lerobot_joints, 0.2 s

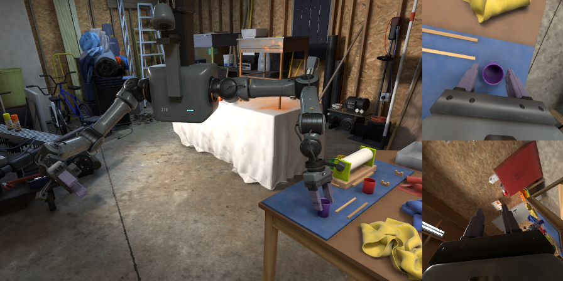R joints 48 24 -28 67 -46 18 -29, 717 -75 223, 48 88 0, -37 20 -91, 40. L joints 23 95 -40 98 -62 -15 -34, 391 653 56, 21 27 -94, 78 -62 0, 60. Torso joints 308. Base. Camera 1276 504 613, -90 -26 -35, -26 96 -4
{"right_j1.pos": 47.8, "right_j2.pos": 23.7, "right_j3.pos": -28.4, "right_j4.pos": 67.3, "right_j5.pos": -45.6, "right_j6.pos": 17.9, "right_j7.pos": -29.0, "right_grip.pos": 42, "left_j1.pos": 23.1, "left_j2.pos": 95.1, "left_j3.pos": -39.5, "left_j4.pos": 97.9, "left_j5.pos": -62.0, "left_j6.pos": -14.6, "left_j7.pos": -34.0, "left_grip.pos": 63, "t1.pos": 307.6, "forward.pos": 0.0, "left.pos": 0.0, "turn_left.pos": 0.0}

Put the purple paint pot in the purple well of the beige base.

{"right_j1.pos": 47.8, "right_j2.pos": 23.7, "right_j3.pos": -28.4, "right_j4.pos": 67.3, "right_j5.pos": -45.6, "right_j6.pos": 17.9, "right_j7.pos": -29.0, "right_grip.pos": 42, "left_j1.pos": 23.1, "left_j2.pos": 95.1, "left_j3.pos": -39.5, "left_j4.pos": 97.9, "left_j5.pos": -62.0, "left_j6.pos": -14.6, "left_j7.pos": -34.0, "left_grip.pos": 21, "t1.pos": 307.6, "forward.pos": 0.0, "left.pos": 0.0, "turn_left.pos": 0.0}
